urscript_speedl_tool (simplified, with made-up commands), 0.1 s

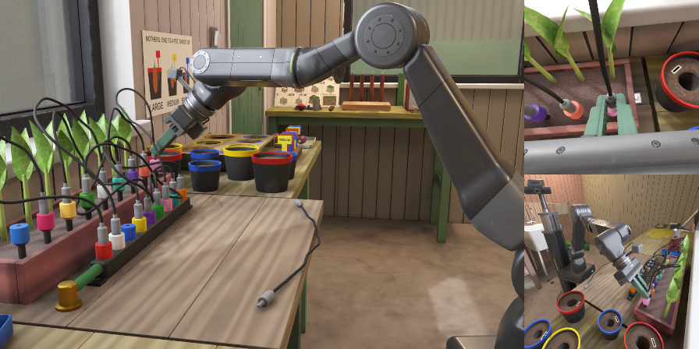R -229 193 1121, -70 70 14, 19 0 98, 11. Base. Camera 314, 0 22 98, 100 0 0

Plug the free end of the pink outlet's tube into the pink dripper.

speedl(in_tool([-0.037, -0.001, 0.033, -0.02, -0.05, -0.02]), a=5)
rq_move(255)
set_base([0.000, 0.000, 0.00])
